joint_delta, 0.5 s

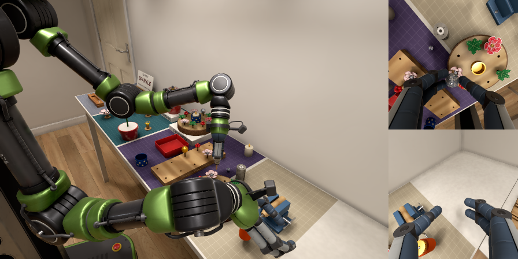R joints 37 4 116 49 -80 69, 572 -466 171, 69 -35 -63, -45 -89 0, 42, tips 0 -30 146, 12 29 147, -12 29 147. L joints -28 40 67 41 -103 102, 584 -128 124, -1 0 -100, -46 -89 0, 19, tips 0 18 146, 12 -17 147, -12 -18 147. Torso joints 607. Base. Camera 301 -690 597, 29 81 -50, 94 -34 -1

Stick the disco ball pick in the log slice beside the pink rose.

R500500501500500500501t500500500i500500500m500499500 L488572310488568391485t500495499i500502499m500505499 B500500500
